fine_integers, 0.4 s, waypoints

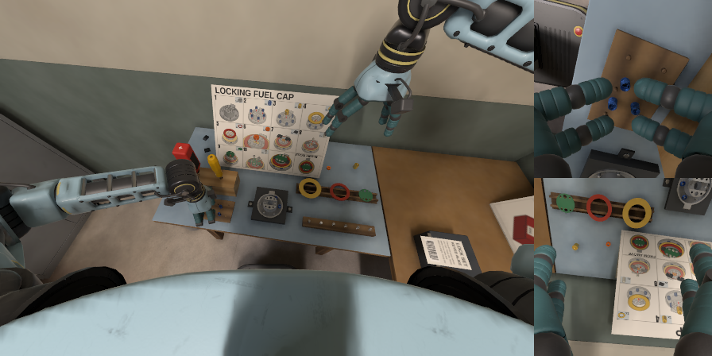R 428 -203 338, 0 0 -100, 0 100 0, 112, tips 19 -66 131, 19 66 131, -19 66 131, -19 -66 131. L 336 199 40, 0 0 -100, 98 21 0, 15, tips 19 16 109, 19 -16 109, -19 -15 109, -19 15 109. Base. Head 0 60. Camera 120 1 634, 50 0 -87, 0 -100 0
42790,-20344,33758,-1,-31400,-12,11170,1858,-6589,13114,1857,6572,13120,-1857,6572,13121,-1857,-6574,13120,33575,19924,4034,19743,24381,-38,1497,1857,1554,10923,1857,-1564,10893,-1857,-1537,10911,-1857,1535,10938,0,0,0,-7,10462

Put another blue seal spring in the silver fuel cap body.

42883,-20494,33696,1,-31407,-4,11170,1858,-6583,13117,1857,6567,13122,-1857,6567,13122,-1857,-6567,13123,33577,21724,2034,19885,24305,-91,1506,1857,1558,10918,1857,-1513,10915,-1857,-1581,10961,-1857,1558,10953,-38,-10,1,-8,10459
